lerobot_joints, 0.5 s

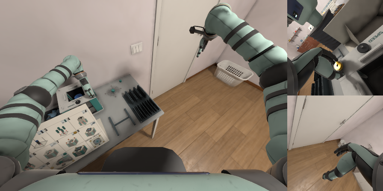R joints 74 53 -48 73 86 -110 96, 620 -322 407, -4 0 -100, 84 -54 -3, 69, tips 12 -2 104, 18 80 105, 3 80 105. L joints 59 44 -50 40 151 -139 -81, 482 348 192, 0 0 -100, 77 64 0, 34, tips 13 -16 104, 18 -62 105, 3 -62 105. Torso joints 386. Base. Head 0 52. Camera 79 -1 706, 61 0 -79, 0 -100 0
{"right_j1.pos": 74.4, "right_j2.pos": 53.2, "right_j3.pos": -48.3, "right_j4.pos": 72.8, "right_j5.pos": 85.6, "right_j6.pos": -110.4, "right_j7.pos": 95.7, "right_grip.pos": 85, "right_thumb_x.pos": 12.1, "right_thumb_y.pos": -1.5, "right_thumb_z.pos": 104.0, "right_index_x.pos": 17.9, "right_index_y.pos": 79.7, "right_index_z.pos": 105.3, "right_middle_x.pos": 3.3, "right_middle_y.pos": 79.6, "right_middle_z.pos": 105.3, "left_j1.pos": 59.1, "left_j2.pos": 44.4, "left_j3.pos": -50.2, "left_j4.pos": 40.1, "left_j5.pos": 150.5, "left_j6.pos": -139.2, "left_j7.pos": -81.4, "left_grip.pos": 42, "left_thumb_x.pos": 13.1, "left_thumb_y.pos": -15.8, "left_thumb_z.pos": 104.3, "left_index_x.pos": 18.1, "left_index_y.pos": -62.2, "left_index_z.pos": 105.1, "left_middle_x.pos": 3.1, "left_middle_y.pos": -62.1, "left_middle_z.pos": 104.7, "t1.pos": 386.1, "forward.pos": 0.0, "left.pos": 0.0, "turn_left.pos": 0.0, "pan.pos": 0.0, "tilt.pos": 51.5}

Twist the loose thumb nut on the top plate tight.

{"right_j1.pos": 74.4, "right_j2.pos": 53.2, "right_j3.pos": -48.3, "right_j4.pos": 72.7, "right_j5.pos": 85.5, "right_j6.pos": -110.3, "right_j7.pos": 95.6, "right_grip.pos": 85, "right_thumb_x.pos": 12.2, "right_thumb_y.pos": -2.0, "right_thumb_z.pos": 104.2, "right_index_x.pos": 18.0, "right_index_y.pos": 80.4, "right_index_z.pos": 105.3, "right_middle_x.pos": 3.3, "right_middle_y.pos": 80.2, "right_middle_z.pos": 105.3, "left_j1.pos": 41.4, "left_j2.pos": 61.6, "left_j3.pos": -41.7, "left_j4.pos": 70.7, "left_j5.pos": 135.0, "left_j6.pos": -87.0, "left_j7.pos": -53.8, "left_grip.pos": 42, "left_thumb_x.pos": 13.2, "left_thumb_y.pos": -15.8, "left_thumb_z.pos": 104.3, "left_index_x.pos": 18.0, "left_index_y.pos": -62.3, "left_index_z.pos": 105.1, "left_middle_x.pos": 3.1, "left_middle_y.pos": -61.3, "left_middle_z.pos": 104.6, "t1.pos": 385.8, "forward.pos": 0.1, "left.pos": 0.0, "turn_left.pos": 0.0, "pan.pos": -0.1, "tilt.pos": 51.4}
